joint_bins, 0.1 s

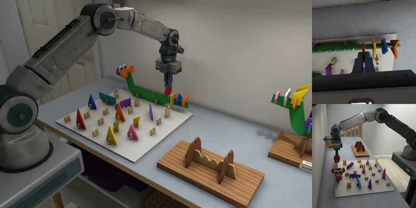R joints 7 55 -5 61 6 63 -10, 714 -114 129, 0 1 -100, -6 -100 -1, 5. Torso joints 519. Base. Camera -261 -702 653, 73 49 -48, 55 -83 -2

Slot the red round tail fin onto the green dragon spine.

128 129 128 129 128 127 128 0 128 128 128 128
